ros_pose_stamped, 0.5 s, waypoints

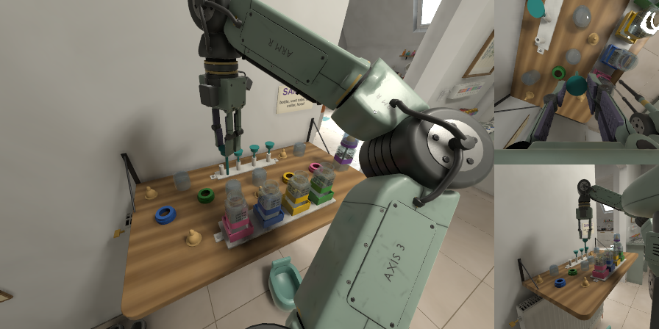R 575 182 218, 2 3 -100, -39 -92 -4, 36. Base. Camera 241 26 406, 79 24 -57, 29 -96 0
pose: {position: {x: 0.5753, y: 0.1823, z: 0.2179}, orientation: {x: -0.980, y: 0.200, z: -0.005, w: 0.017}}
gripper: {position: 0.0357}
base: {forward: 0.0000, left: 0.0000, turn_left: 0.000}

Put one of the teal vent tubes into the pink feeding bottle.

pose: {position: {x: 0.4922, y: 0.1260, z: 0.2378}, orientation: {x: -0.980, y: 0.199, z: 0.001, w: -0.002}}
gripper: {position: 0.0330}
base: {forward: 0.0000, left: 0.0002, turn_left: 0.000}
